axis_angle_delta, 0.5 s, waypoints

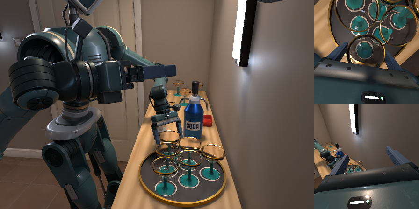R 418 -396 480, 68 73 -7, 71 -64 28, 110. L 405 -7 93, 29 -32 -90, -75 -67 -1, 103. Base. Camera 517 -821 588, -19 91 -37, 98 20 -1

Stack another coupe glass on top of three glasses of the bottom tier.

right position: 0.0 0.0 0.0
left position: -2.1 3.8 5.4; rotation: -0.01 -0.01 1.00 2.4; gripper: 11.0
base: 0.0 0.0 0.0
